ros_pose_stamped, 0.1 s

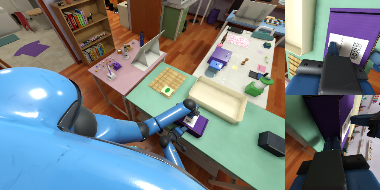R 430 -131 62, 76 -46 -47, 49 -8 87, 12. L 558 -151 99, 35 -37 -86, -90 14 -42, 0. Base. Head 28 56. Camera 93 33 838, 49 26 -83, 47 -88 0
right_pose: {position: {x: 0.4298, y: -0.1309, z: 0.0621}, orientation: {x: 0.703, y: 0.490, z: 0.209, w: 0.472}}
right_gripper: {position: 0.0123}
left_pose: {position: {x: 0.5581, y: -0.1512, z: 0.0990}, orientation: {x: -0.602, y: 0.754, z: -0.263, w: 0.021}}
left_gripper: {position: 0.0000}
base: {forward: 0.0000, left: 0.0000, turn_left: 0.000}
head: {pan: 0.486, tilt: 0.980}

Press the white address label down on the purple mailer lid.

right_pose: {position: {x: 0.4297, y: -0.1312, z: 0.0622}, orientation: {x: 0.703, y: 0.490, z: 0.209, w: 0.472}}
left_pose: {position: {x: 0.5324, y: -0.1470, z: 0.0957}, orientation: {x: -0.603, y: 0.755, z: -0.259, w: 0.019}}
base: {forward: 0.0000, left: 0.0001, turn_left: 0.000}
head: {pan: 0.483, tilt: 0.980}
